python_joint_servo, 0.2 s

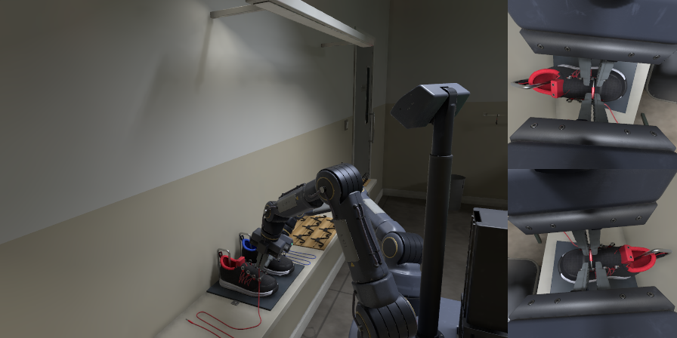R joints 42 62 80 104 -63 47 -46, 508 -33 107, 25 68 -69, 94 0 34, 12. L joints -50 36 -24 95 -16 43 -52, 503 5 118, 34 -4 -94, -94 0 -34, 4. Torso joints 470. Base. Camera -27 975 719, 47 -85 -23, -88 -48 -4
right.servo_j([0.742, 1.077, 1.402, 1.816, -1.093, 0.815, -0.802])
right.gripper.move(0.012)
left.servo_j([-0.865, 0.629, -0.425, 1.661, -0.280, 0.753, -0.916])
left.gripper.move(0.004)
torso.move(0.470)
base.move(0.000, 0.000, 0.000)

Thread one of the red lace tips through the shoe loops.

right.servo_j([0.753, 1.080, 1.404, 1.817, -1.090, 0.818, -0.813])
left.gripper.move(0.000)
